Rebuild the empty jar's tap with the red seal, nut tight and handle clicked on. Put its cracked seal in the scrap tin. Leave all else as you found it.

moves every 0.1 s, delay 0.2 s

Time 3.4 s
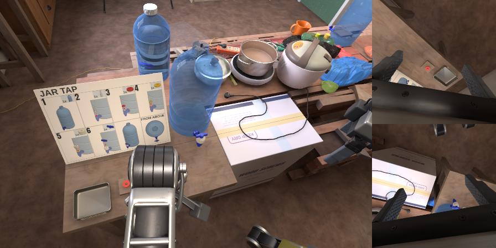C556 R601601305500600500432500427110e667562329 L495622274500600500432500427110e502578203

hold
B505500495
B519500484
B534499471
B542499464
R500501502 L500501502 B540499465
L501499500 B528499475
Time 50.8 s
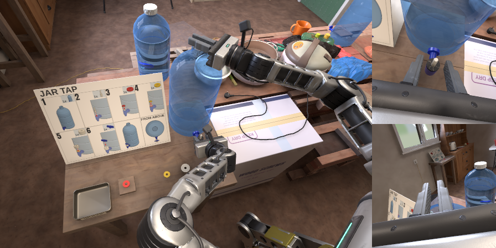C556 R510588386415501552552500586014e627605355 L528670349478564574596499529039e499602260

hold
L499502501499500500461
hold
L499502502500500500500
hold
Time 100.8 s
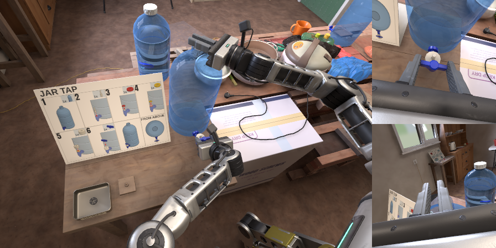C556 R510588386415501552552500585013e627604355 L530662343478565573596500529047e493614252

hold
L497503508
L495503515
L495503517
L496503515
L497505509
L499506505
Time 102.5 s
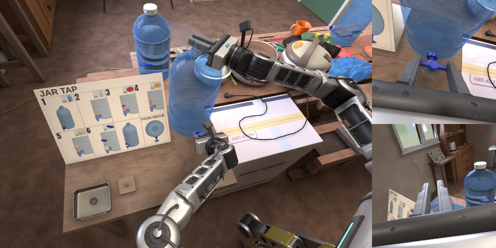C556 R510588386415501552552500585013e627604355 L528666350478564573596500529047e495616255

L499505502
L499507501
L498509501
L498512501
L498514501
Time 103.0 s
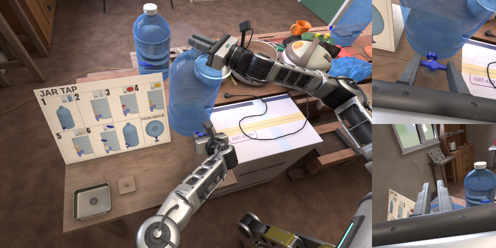C556 R510588386415501552552500585013e627605355 L528666350478564574596500529047e495617254

R497520504 L499515501
L499516501
R497521505
hold
hold
L498512501
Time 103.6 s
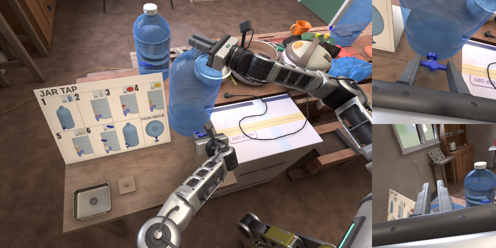C556 R511588386415500552552500585013e627605355 L528666350477562575596500529047e495618254

L498508501e500496501
Re500515499 L498504501
L498501501
hold
hold
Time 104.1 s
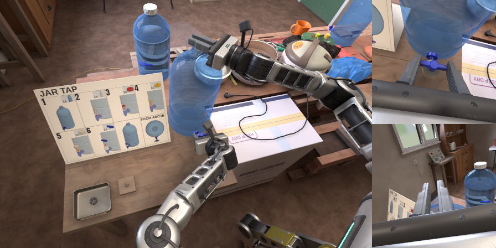C556 R510588386415501552552500585013e627606355 L528666350478564574596500529047e495615255

L498500502499500500515
hold
L499501501500500500500
hold
R497519503 L500502500
R498512503 L501500494
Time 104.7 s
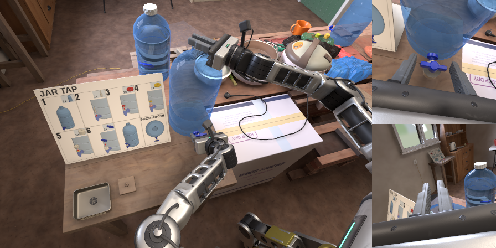C556 R510588386415501552552500585013e627606355 L527666349478564573596500529062e495615255

R498503503499500499540 L503496486500500500540
R500491501500500500540e501492501 L506489475500500500540
R506481497501500501540e505487501 L509483466500500500540e493497491
R519479488501500501540 L510477464e488488486
R530486480500500500540 L510473466e490485487
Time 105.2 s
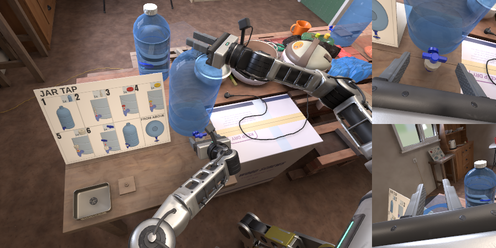C556 R510585387415502552552500585054e628602355 L530663341478564573596500529110e491614250

R538489475500500500526 L508475471e493485490
R541491473 L506482477
R538492475 L504487485
R532493478 L503492491
R523496485 L501497496
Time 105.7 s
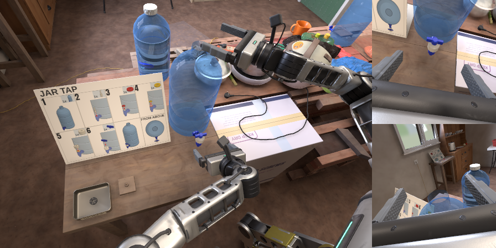C556 R529578375415502552552500585110e646600355 L535650325478564574596500529110e487607244

R514497491
R506499496
hold
L500501500
hold
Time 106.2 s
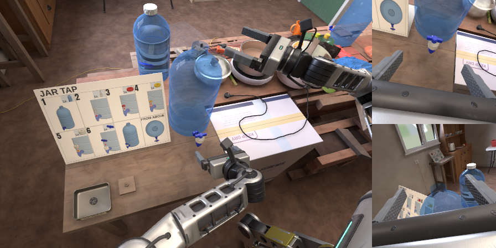C556 R539576370415502552552500585110e652599354 L535649324478564573596500529110e487606244

hold
hold
L501500499
L501499498
hold
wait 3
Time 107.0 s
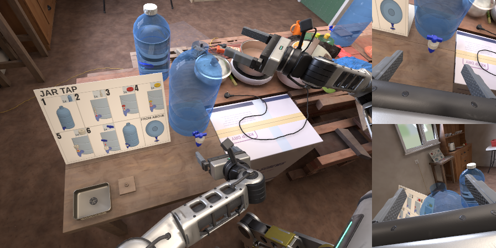C556 R539576370415502552552500585110e652599354 L535648323478564573596500529110e487606244

hold
hold
hold
hold
hold
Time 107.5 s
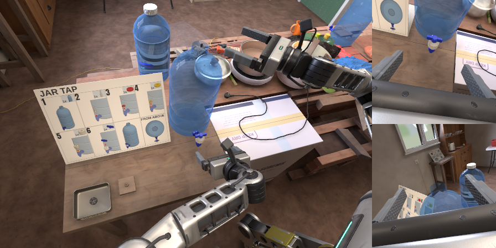C556 R539576370415502552552500585110e652599354 L535648323478564573596500529110e487606244

hold
hold
hold
hold
hold
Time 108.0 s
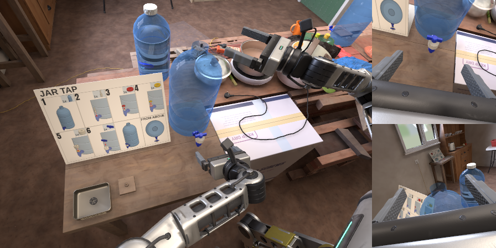C556 R539576370415502552552500585110e652599354 L535648323478564573596500529110e487606244

done
